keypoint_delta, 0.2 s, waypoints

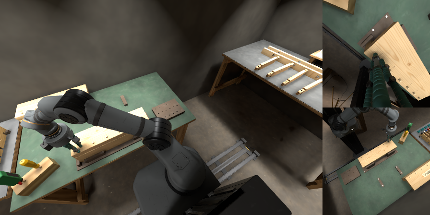R -477 708 267, 0 100 0, -49 0 87, 20. Base. Camera 866, 0 78 62, 100 0 0

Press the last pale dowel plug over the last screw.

R501474499519500465481500535 B500500500
